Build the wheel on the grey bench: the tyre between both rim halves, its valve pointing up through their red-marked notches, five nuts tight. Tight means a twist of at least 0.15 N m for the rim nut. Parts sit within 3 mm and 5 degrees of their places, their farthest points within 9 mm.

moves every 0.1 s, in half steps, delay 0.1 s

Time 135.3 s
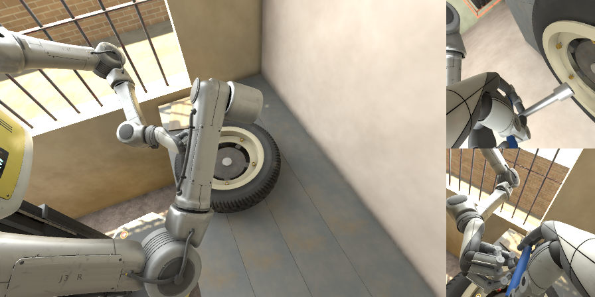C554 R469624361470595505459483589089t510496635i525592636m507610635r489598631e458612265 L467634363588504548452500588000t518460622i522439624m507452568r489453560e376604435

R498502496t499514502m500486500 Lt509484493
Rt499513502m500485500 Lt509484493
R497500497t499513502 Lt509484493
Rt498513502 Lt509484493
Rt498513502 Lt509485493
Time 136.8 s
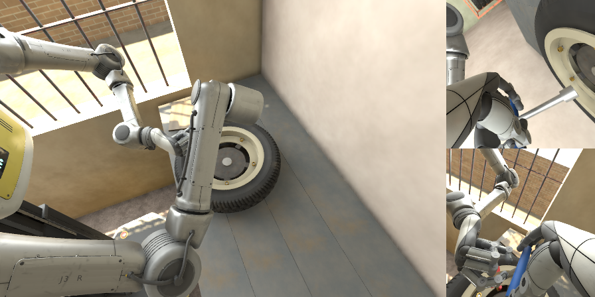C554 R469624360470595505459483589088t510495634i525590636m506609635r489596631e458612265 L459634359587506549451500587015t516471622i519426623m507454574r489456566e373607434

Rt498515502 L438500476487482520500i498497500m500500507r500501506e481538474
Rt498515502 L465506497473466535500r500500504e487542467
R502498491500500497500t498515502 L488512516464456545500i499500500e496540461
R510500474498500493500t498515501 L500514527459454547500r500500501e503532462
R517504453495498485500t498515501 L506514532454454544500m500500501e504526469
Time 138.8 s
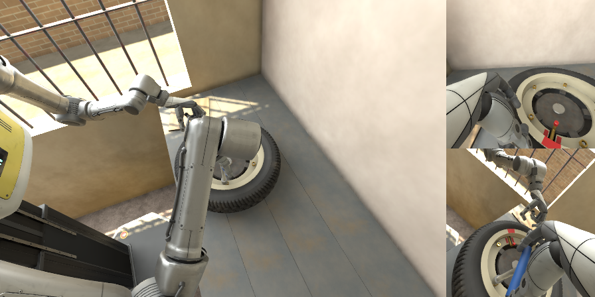C554 R479636336498600498453501588087t510496634i525589636m506609635r489595631e456613244 L453657392535576445416499445018t516474622i518425623m507453580r489456571e326637401

Rt496514502 L493536526463464469500
Rt496514502 L495536512481480482500
Rt496514501 L499534501495492493500
Rt496514501m501485500 L499530499
Rt496514501 L497522497
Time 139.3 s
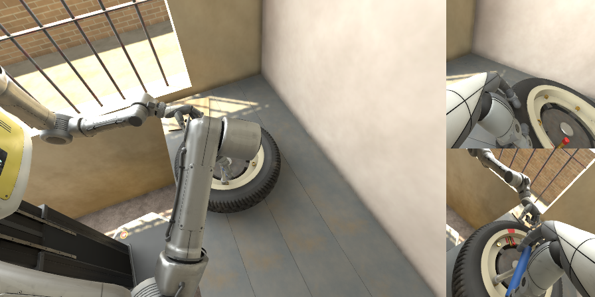C554 R479636336498600498453501588087t510496634i525589636m507609635r489595631e456613244 L453666395555559441427500431018t516474622i518425623m507453580r489456571e320641388

Rt496514501 L497510497
Rt496514502 Lt500500501
Rt496514502 Lt500501502
Rt496514502 Lt500502502
Rt496514501m499485500
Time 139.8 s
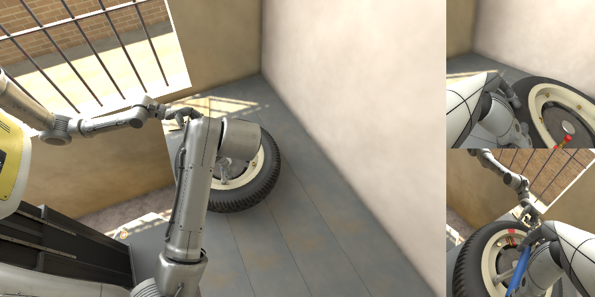C554 R479636336498600498453501588087t510495634i525589636m508609635r489595631e456613244 L452666395556558441427500431017t516472621i518425623m507453580r489456571e320641387

Rt496514501
R499496504t496514501 Lt500503502
Rt496514502
Rt496513502
Rt496514502 Lt499503502
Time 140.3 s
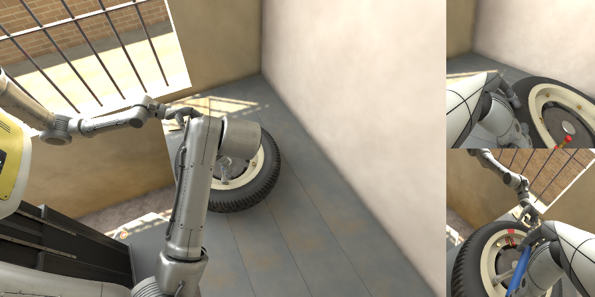C554 R479636337498600498453501588088t510495634i525589636m507609635r489595631e457613245 L452666395556558441427500431017t516473622i518425623m507453580r489456571e320641388

Rt496514501 Lt499503503
Rt496514501
R498500496503496494500t496514501m500484500 L500508497t499504503
R498504493504490490500t496514501
R497504494504492493500t496514502 Lt499504502
R499504499t496514502
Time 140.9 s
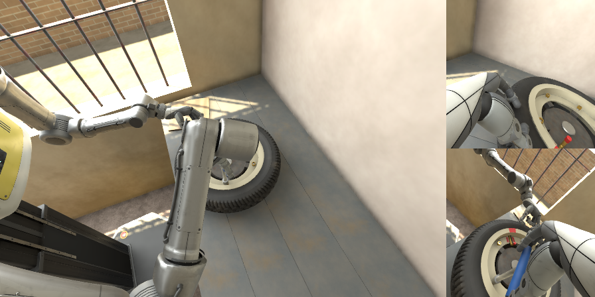C554 R479637336503600500449501586087t510496634i525589636m507609635r489595631e456614243 L452666396556558441427500431018t516473622i518425623m507453580r489456571e320641388

R500504500t496514502
R500504500t496514501
R499502501t496514501
Rt496514501 Lt499504502
R501500501500502500500t496514502
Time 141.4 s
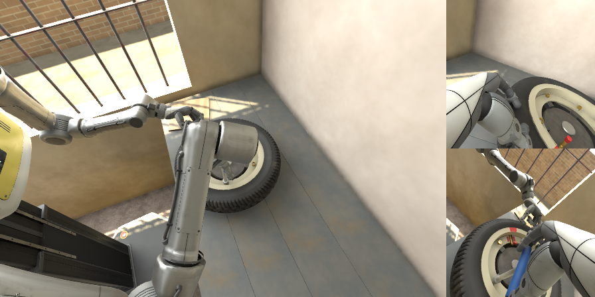C554 R479639336503600500449501586087t510495634i525589636m507609635r489595631e455614243 L452666396556559441427500431018t516473622i518425623m507453580r489456571e320641388

R506500500500504500500t496514502
R501500496t496514502 Lt499505501
R494500492500504500500t496515502m500485501
R490500496t496514501
R492500503499504499500t496514501
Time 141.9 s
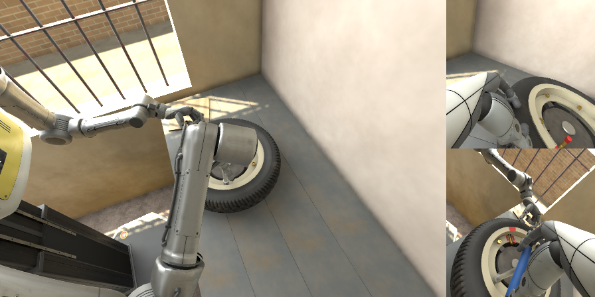C554 R479638335503600500452501588087t510496634i525589636m507609636r489595631e454615242 L452666395556559441427500431018t516473622i518425623m507453580r489456571e320641388

R500500508499504499500t496514501 Lt499505502
R509500508500504500500t496514501m500484500e499504513
R508500500500504500500t496514501
R501500490500504500500t496514502
R491500489500504500500t496514502
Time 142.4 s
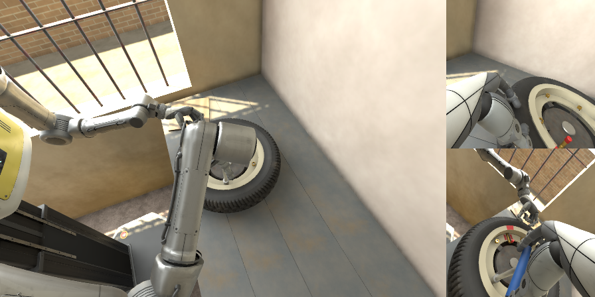C554 R480639336503600500455501589087t510496634i525589636m507609635r489595631e454616243 L453666396556558441427500431019t516474622i518425623m507453580r489456571e320641388

R483500495500504500500t496514502
R490500505499504499500t496514501 Lt499505503
R502498515499504499500t496514501
R506500508t496514501
R504504496t497515502m500486500
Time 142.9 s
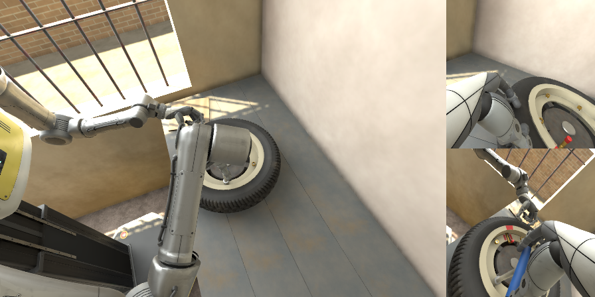C554 R479639337503600500458502591088t509495634i525589636m507608636r489595631e453617243 L452666396556558441427500431018t516474622i518425623m507453580r489456571e320641388

Rt497515502
Rt497515502
Rt497514501m500485500
R499498499t497514501
Rt497514501
Rt497514502
R500498497t497514502 Lt499505502
Rt497514502
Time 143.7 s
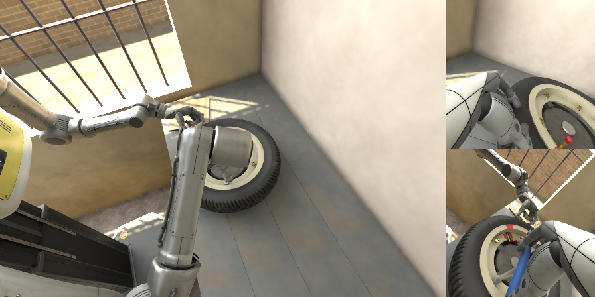C554 R479640336503600500458501591087t510496634i525589636m507609636r489595631e452617242 L452666396556558441427500431018t516473622i518425623m507453580r489456571e320641388

Rt497514501
R499498499t497514501
Rt497514501m499484500
Rt497513502
R499500499t497513502
R499506499t497513502
R497508500t498508501m500491501
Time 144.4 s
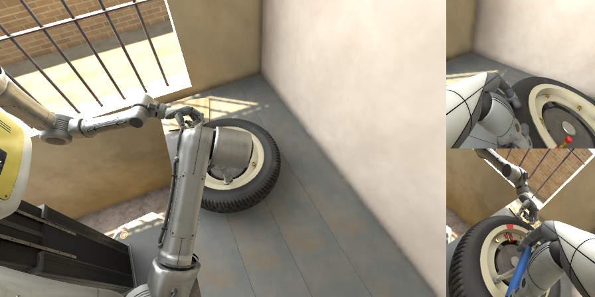C554 R479641336503600500458501591087t510495634i525589636m506609636r489595631e452617242 L452666396556558441427500431018t516473622i518425623m507453580r489456571e320641388

R496504507t500501500m500499500
R495500509t500499500i500501500m500501500r500501500
hold
Ri500502500m500501500r500502500
Rt500500501i500502500m500501500r500502500
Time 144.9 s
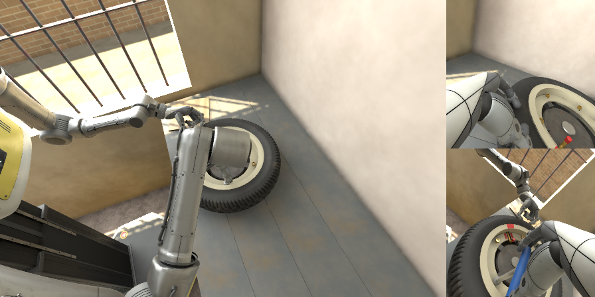C554 R478642337504600500458502591091t509493634i525590636m506610636r489596631e452617243 L452666396556558441427500431018t516473622i518425623m507453580r489456571e320641388

R509502502t500497499i500505500m500505499r500505500
R526506510t499491496i500512499m500508496r500511500
R524510525500500503500t499488495i500515500m500510495r500514499 Lt499506501
R502508545500500506500t499493496i500516498m500506496r500515498
R483506542500508506500t500498499i500515496m500501499
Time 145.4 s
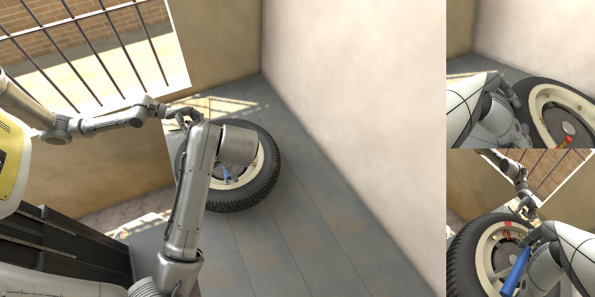C554 R482644343501600500458501591104t508483629i525608636m506621631r489613631e454616249 L453666396556559441427500431019t516474622i518425623m507453580r489456571e320641388

R479500514501526501500t500502501i500509497m500498501 Lt499505502
R470498494501538499500i500504498r500501499
R450498498500542500500t500502501m500498502e446546491
R446500523500542500500t500502501m500498502e444546519
R464500559500542500500m500498501 Lt499505503
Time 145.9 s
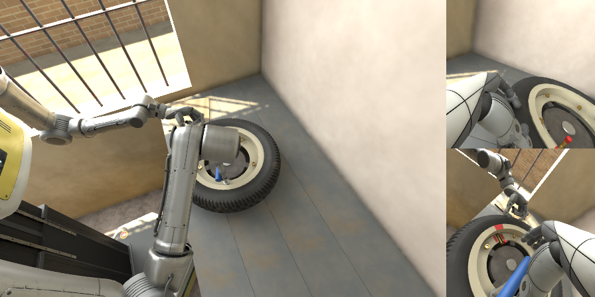C554 R473644345500600500485500599104t508484630i525617632m506619632r489617629e443626249 L452666395556559441427500431018t516473622i518425623m507453580r489456571e320641388

R499500581500542500500t500502501
R541500582501542499500
R577500555501542499500 Lt499506502
R600498516500542497500
R595498474500534497500t500502500
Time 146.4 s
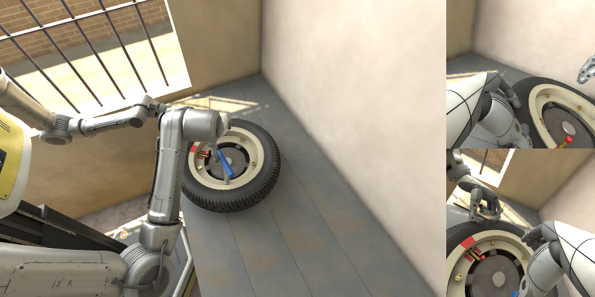C554 R482644362499600500525500597104t508485631i525617632m506617633r489618629e443626266 L452666396556558441427500431019t516474622i518425623m507453580r489456571e320641388

R564498437501518499500t500502500
R519498420
R473500420t500499500
R439500449t500497499
R420498489e457528490
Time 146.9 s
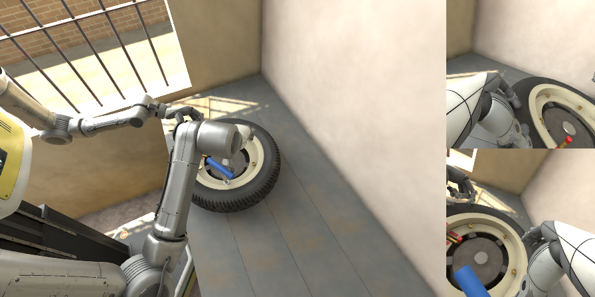C554 R489644345500600501537499593104t509489632i525617632m506617633r489618629e439629252 L452666396556559441427500431019t516474622i518425623m507453580r489456571e320641388

R428500531t500497499e467520527 Lt499505502
R453500566t500497499e489506556
R492500580t500498500
R534500572
R565498544t500501501
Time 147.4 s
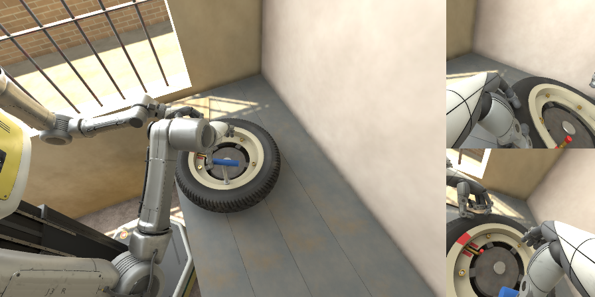C554 R478644358500600500537500593104t508483630i525617632m506617633r489618629e437629265 L452666396556558441427500431019t516474622i518425623m507453580r489456571e320641388

R579498500t500503501
R568498459t500503501
R540498428t500502500
R500498418t500501500 Lt499503502
R456500430
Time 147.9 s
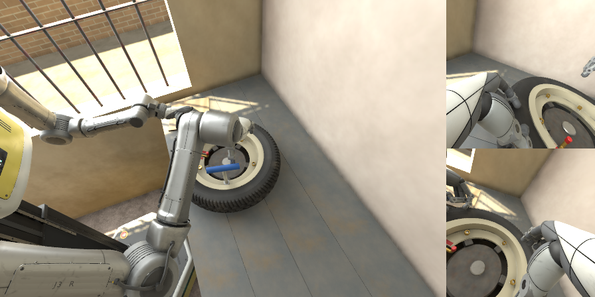C554 R492644349500600500537500593104t509488631i525617632m506617633r489618629e442627257 L452666396556559441427500431019t516474622i518425623m507453580r489456571e320641388

R429500462
R420500505t500498499
R434500545t500498499
R468500573
R509500579t500499500
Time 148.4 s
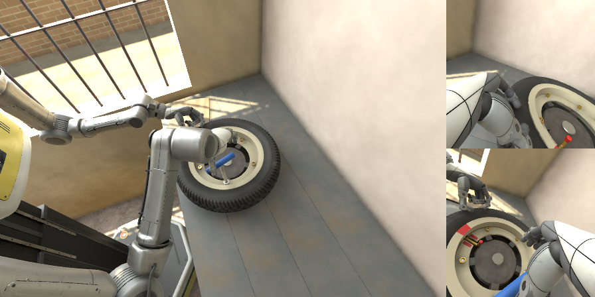C554 R477644351500600500537500593104t508485630i525617632m506617633r489618629e435631259 L452666396556559441427500431018t516473622i518425623m507453580r489456571e320641388

R548498563
R572498528
R579498483
R560498447t500501500e519490468
R527498421t500501500
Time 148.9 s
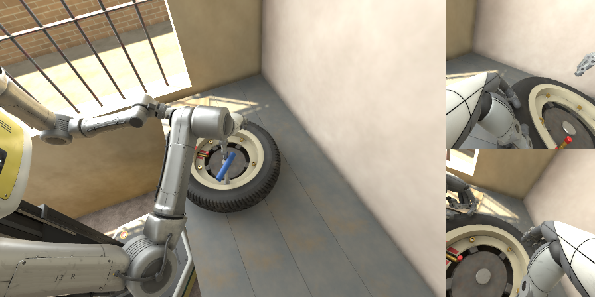C554 R491644359499600500537501593104t508485630i525617632m506617633r489618629e444625263 L452666396556558441427500431019t516474622i518425623m507453580r489456571e320641388

R493498420
R472498442
R470498470t500499500
R483500489
Rt500499500
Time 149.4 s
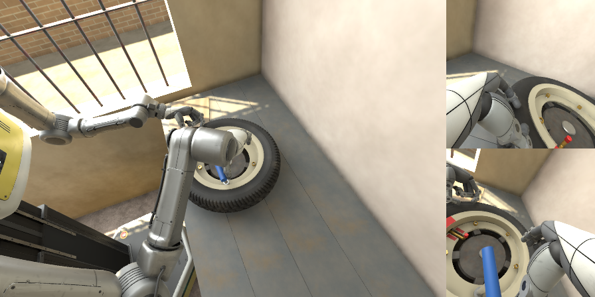C554 R488644344500600500537500593104t508486631i525617632m506617633r489618629e439629252 L452666396556559441427500431018t516473622i518425623m507453580r489456571e320641388

Rt500499500
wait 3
R500500500
hold
hold
R465500503 Lt499503502
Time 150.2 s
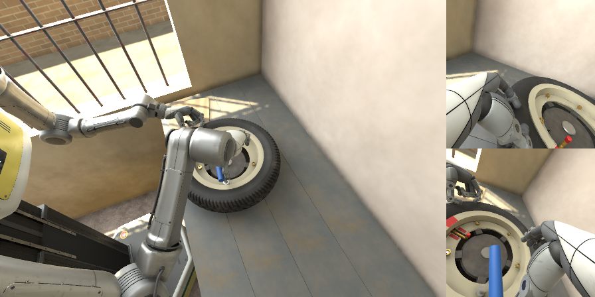C554 R488644344500600500537500593104t508486631i525617632m506617633r489618629e439628253 L452666396556559441427500431019t516474622i518425623m507453580r489456571e320641388

R435500505
R451498503
R482500499
hold
hold
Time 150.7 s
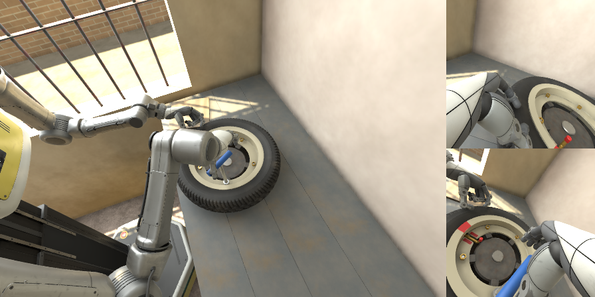C554 R479644345500600500537500593104t508485631i525617632m506617633r489618629e435631252 L452666396556559441427500431018t516473622i518425623m507453580r489456571e320641388

hold
R500498500
R491498516
R474500546
R471500549
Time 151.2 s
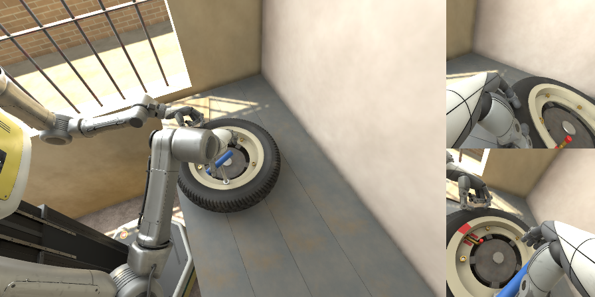C554 R477644350500600500537500593104t508485631i525617632m506617633r489618629e434632256 L452666396556559441427500431018t516473622i518425623m507453580r489456571e320641388

R484498526t500501500
hold
Rt500501500
hold
hold
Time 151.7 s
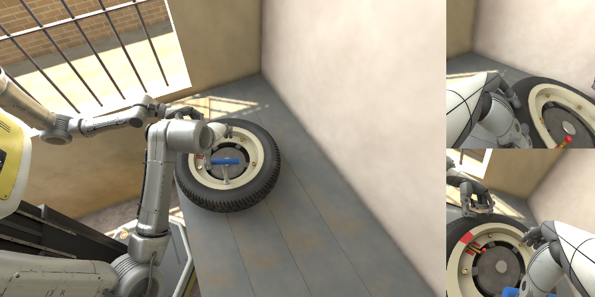C554 R475644353500600500537500593104t508486631i525617632m506617633r489618629e434632259 L452666396556559441427500431018t516473622i518425623m507453580r489456571e320641388

R513500531
R526500557
R522498544
R506498514
Lt499504502
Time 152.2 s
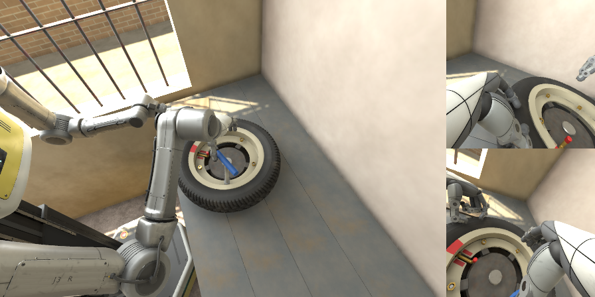C554 R479644361500600500537500593104t508485630i525617632m506617633r489618629e437629266 L452666396556558441427500431018t516474622i518425623m507453580r489456571e320641388

hold
hold
R536500506
R564500510
R550498505
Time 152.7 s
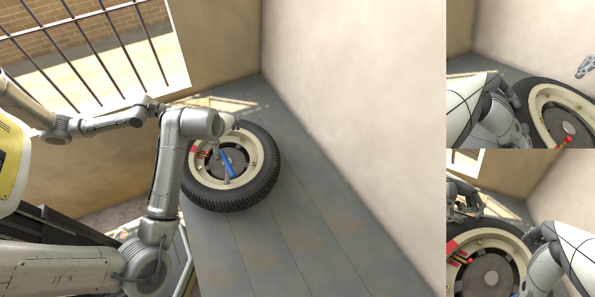C554 R485644362500600500537500593104t508485630i525617632m506617633r489618629e441627267 L452666396556558441427500431018t516473622i518425623m507453580r489456571e320641388

R518498501
hold
Rt500503501
R501498499
R479496497t501504501 Lt499505502
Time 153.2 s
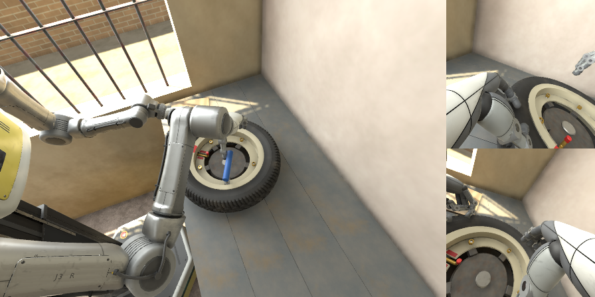C554 R487644363500600500538500592104t508483630i525617632m506617633r489618629e441626268 L452666396556558441427500431018t516473622i518425623m507453580r489456571e320641388

R453492495t501505502
R452476491500494500500
R467460483500490500500t500499500
R481464455499484501500e510496471
R493474428499478501500e511498444
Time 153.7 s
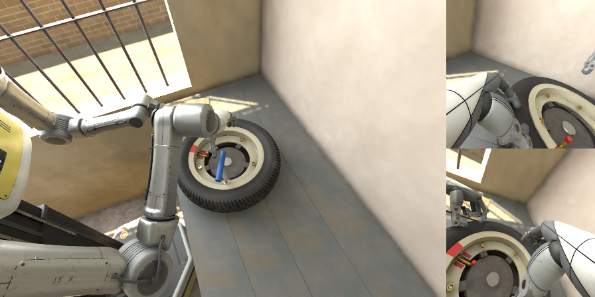C554 R478638358500600500531500595104t508486631i525617632m506617633r489618629e440628264 L452666396556558441427500431019t516474622i518425623m507453580r489456571e320641388

R499486409499474501500
R505496406499474501500
R506500426499482501500
R504500455500488500500
R501500479
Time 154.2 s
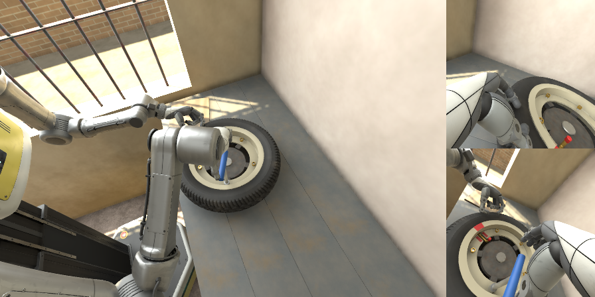C554 R479636338501600500513500599104t508486631i525617632m506617633r489618629e441627246 L452666396556559441427500431018t516473622i518425623m507453580r489456571e320641388

hold
R500500497499500501500
hold
hold
R500510500
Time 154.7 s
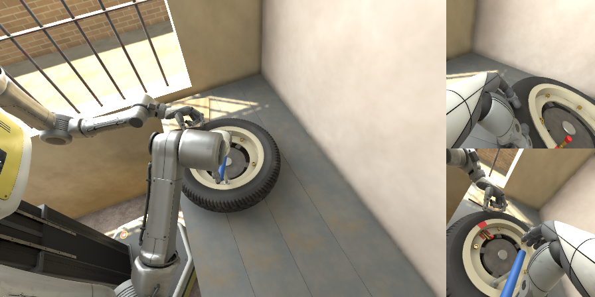C554 R479636338500600500512500599104t508486631i525617632m506617633r489618629e442626245 L452666396556559441427500431018t516473622i518425623m507453580r489456571e320641388

R499522501500498500500 Lt499504501
R499526501
R500522500
R499512499
R499504499 Lt499504502
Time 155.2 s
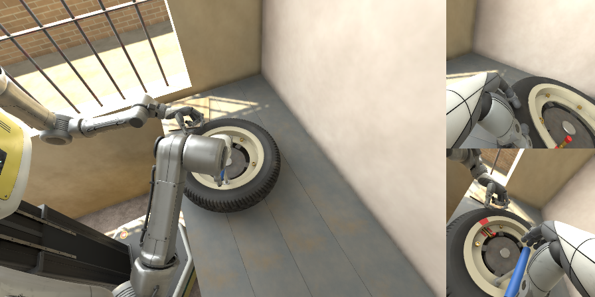C554 R479642338500600500511500599104t508486631i525617632m506617633r489618629e440628244 L452666396556559441427500431019t516474622i518425623m507453580r489456571e320641388

hold
Rt500502501i500499501m500498501r500499501
Rt501505502i500495502m500495502r500495502
Rt501508503i500492503m500492502r500492502
Rt501510502i500490502m500490501r500490501
Rt501509501i500491501m500494500
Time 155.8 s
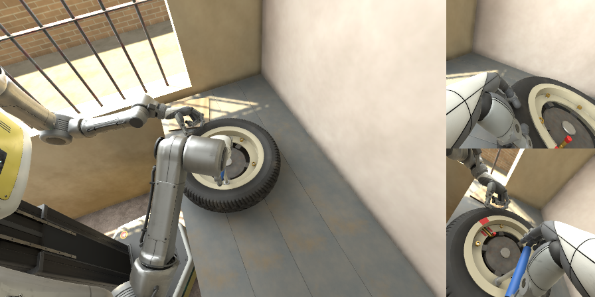C554 R479642338500600500511500599102t509492633i525611635m506610635r489611631e440628244 L452666396556559441427500431019t516474622i518425623m507453580r489456571e320641388

Rt499495498i500494500m500499500r500494500 Lt499503502
Rt499496499i500499500m500498500r500495500
Rt499505501i500497501m500496501
Rt500520504i500489501m500489500r500499500
Rt500520504i500487501m500489500r500495500
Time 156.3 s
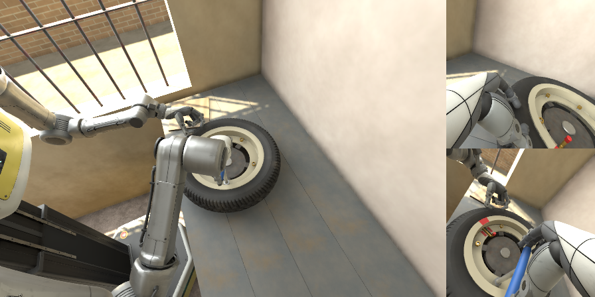C554 R479642338500600500511500599095t509493633i525602636m506608635r489602631e440628244 L452666396556559441427500431018t516474622i518425623m507453580r489456571e320641388

Rt500517503m500488500
R499502499t499516502m500487500
Rt499515502
R498502496t499515502
Rt499515502
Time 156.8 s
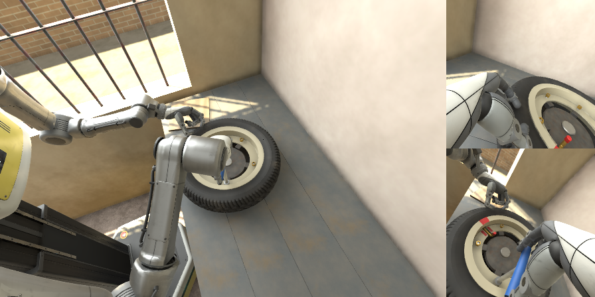C554 R479642337500600500511500599088t510496634i525590637m506609635r489597631e440627244 L452666396556559441427500431018t516473622i518425623m507453580r489456571e320641388

Rt499515502
R500502497t499514502
Rt499514502
Rt499514502
Rt499514502
Rt498514502
R499500499t498514502
R499488499t498514502
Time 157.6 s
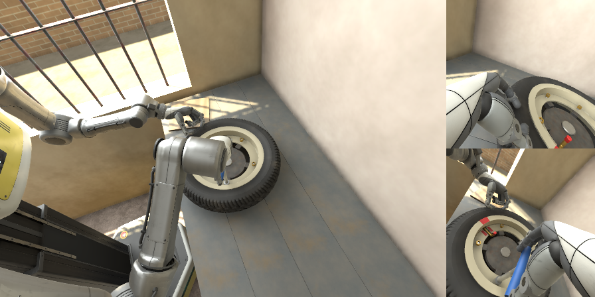C554 R478642337500600500511500599088t510495634i525590637m506609635r489597631e439628244 L452666396556559441427500431018t516473622i518425623m507453580r489456571e320641388

R500474497t498514502
R500458497t498514502
R500448506t498514502e521488519
R508454535t498514502
R520468564500502500500t498514502
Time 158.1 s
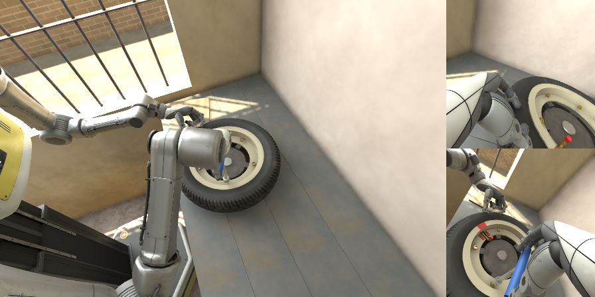C554 R479632340500600500511500599088t510495634i525590637m506609635r489597631e444625248 L452666396556559441427500431018t516473622i518425623m507453580r489456571e320641388

R526482587t498514502
R529492595499502499500t498514502
R528498597t498514502
R528498599t497514502
R529498598501502499500t497514502
